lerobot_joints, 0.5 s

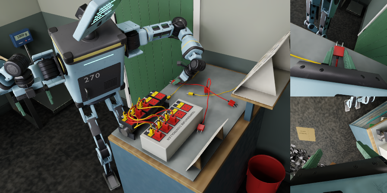R joints 137 77 -79 124 -63 115 -126, 321 -367 310, 0 0 -100, 0 100 0, 110. L joints 111 91 -117 109 114 -95 46, 215 442 25, -60 -37 -71, -53 85 1, 31. Torso joints 449. Base. Camera 1303 -342 936, -71 36 -60, 52 85 -11
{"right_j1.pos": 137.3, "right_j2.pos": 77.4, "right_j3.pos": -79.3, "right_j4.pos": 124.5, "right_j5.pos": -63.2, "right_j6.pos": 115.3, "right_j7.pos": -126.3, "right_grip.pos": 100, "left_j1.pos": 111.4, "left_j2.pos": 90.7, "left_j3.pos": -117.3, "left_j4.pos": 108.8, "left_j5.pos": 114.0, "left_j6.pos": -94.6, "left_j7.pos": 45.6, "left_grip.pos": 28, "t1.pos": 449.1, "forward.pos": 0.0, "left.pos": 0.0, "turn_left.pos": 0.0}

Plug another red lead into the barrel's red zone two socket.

{"right_j1.pos": 137.2, "right_j2.pos": 77.4, "right_j3.pos": -79.4, "right_j4.pos": 124.4, "right_j5.pos": -63.2, "right_j6.pos": 115.3, "right_j7.pos": -126.3, "right_grip.pos": 100, "left_j1.pos": 112.7, "left_j2.pos": 90.0, "left_j3.pos": -114.3, "left_j4.pos": 114.5, "left_j5.pos": 115.2, "left_j6.pos": -94.3, "left_j7.pos": 52.7, "left_grip.pos": 16, "t1.pos": 449.1, "forward.pos": 0.1, "left.pos": -0.1, "turn_left.pos": 0.0}
